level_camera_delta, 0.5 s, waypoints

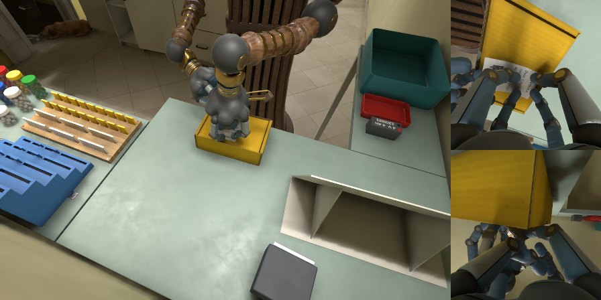R 26 558 553, 67 39 -63, 71 -57 40, 0, tips 0 34 121, 12 -2 176, 0 42 179, -13 -2 177. L 11 569 476, 0 100 7, 77 5 -64, 35, tips 0 26 178, 28 0 178, 0 -28 179, -26 0 178. Base. Camera 1463, 1 82 58, 100 -1 0

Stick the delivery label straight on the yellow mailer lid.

R500500500500500500500t500500498i509501502m500500500r497500501 L500507502501500501508t500508504i502500501m500500500r491501504 B500500500
